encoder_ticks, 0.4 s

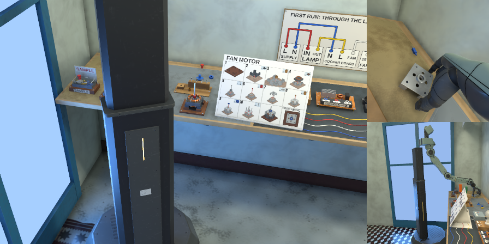R joints 21 29 52 13 -45 -22, 724 -193 29, 0 0 -100, 100 -9 0, 65, tips 19 -1 149, 19 113 150, 8 52 90, -13 49 80. Torso joints 777. Base. Camera -1432 219 1183, 78 -24 -58, -28 -96 1
2288,2373,2637,2201,1536,1793,65,19,-1,149,19,113,150,8,52,90,-13,49,80,777,0,0,2048

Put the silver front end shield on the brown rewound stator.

2288,2372,2637,2200,1536,1794,54,19,7,149,20,105,150,8,52,89,-13,49,80,777,0,0,2048
